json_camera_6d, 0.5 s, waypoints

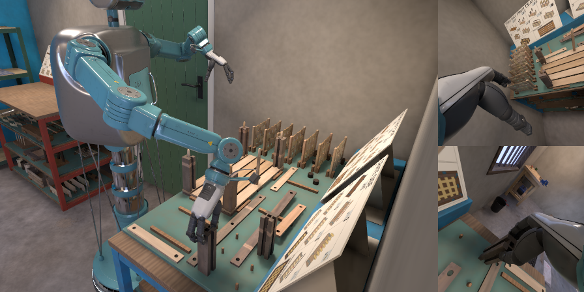R -32 227 729, -2 91 42, -60 33 -73, 30, tips 15 22 124, 21 67 126, 4 68 125. L -3 -315 1360, -2 91 42, -99 -7 11, 96, tips 15 12 123, 21 -106 124, 4 -106 125. Base. Camera 655, 2 -90 -43
{"right": {"position": [-0.032, 0.227, 0.729], "rotation": [0.798, 0.271, -0.539, -0.603, 0.327, -0.728], "gripper": 0.030, "thumb": [0.015, 0.022, 0.124], "index": [0.021, 0.067, 0.126], "middle": [0.004, 0.068, 0.125]}, "left": {"position": [-0.003, -0.315, 1.360], "rotation": [-0.131, 0.417, -0.899, -0.991, -0.073, 0.110], "gripper": 0.096, "thumb": [0.015, 0.012, 0.123], "index": [0.021, -0.106, 0.124], "middle": [0.004, -0.106, 0.125]}, "base": [0.000, 0.000, 0.000]}

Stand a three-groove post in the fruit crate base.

{"right": {"position": [-0.022, 0.182, 0.730], "rotation": [0.798, 0.267, -0.540, -0.602, 0.334, -0.725], "gripper": 0.009, "thumb": [0.016, 0.036, 0.121], "index": [0.021, 0.058, 0.123], "middle": [0.004, 0.064, 0.124]}, "left": {"position": [-0.004, -0.315, 1.359], "rotation": [-0.139, 0.417, -0.898, -0.990, -0.075, 0.119], "gripper": 0.096, "thumb": [0.015, 0.012, 0.123], "index": [0.021, -0.106, 0.124], "middle": [0.004, -0.106, 0.125]}, "base": [0.000, 0.000, 0.000]}
